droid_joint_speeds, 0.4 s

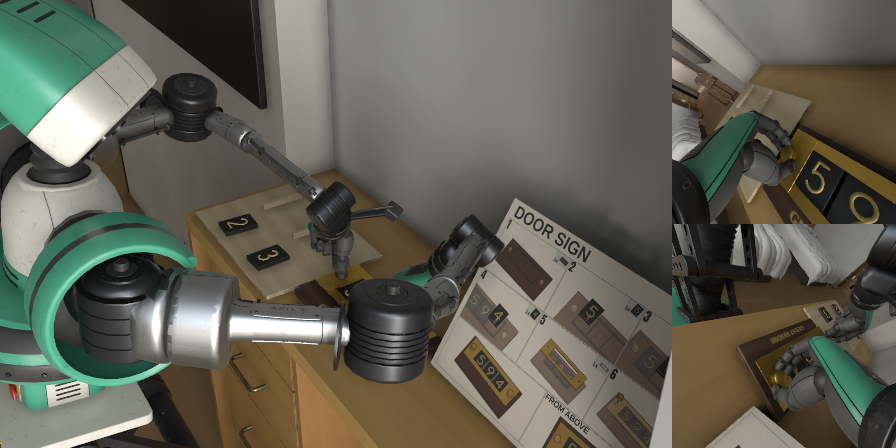R joints 91 38 -97 75 125 -75 -91, 501 -119 859, 1 0 -100, -49 87 -1, 20, tips 15 28 124, 24 63 125, 6 63 125, -10 40 65, -21 40 59. L joints 96 22 -106 96 61 -102 136, 502 95 859, 0 2 -100, -48 -87 -1, 19, tips 15 -31 124, 23 -65 125, 6 -64 125, -10 -40 63, -21 -39 57. Torso joints 242. Base. Camera -96 -971 1701, 41 75 -52, 86 -51 -4

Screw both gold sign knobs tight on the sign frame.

[0.07, 0.34, -0.13, 0.49, -0.11, 0.71, 0.88, 0.97, 0.000, 0.013, -0.005, 0.001, -0.005, -0.002, 0.000, -0.008, -0.003, 0.000, -0.001, -0.006, 0.002, 0.003, -0.003, 0.16, 0.28, -0.20, 0.43, -0.34, 0.52, -0.67, 0.97, 0.001, -0.006, -0.002, 0.001, 0.004, -0.001, 0.000, 0.007, 0.000, 0.000, 0.000, -0.011, -0.001, -0.001, -0.008, 0.002, 0.000, 0.000, 0.000]
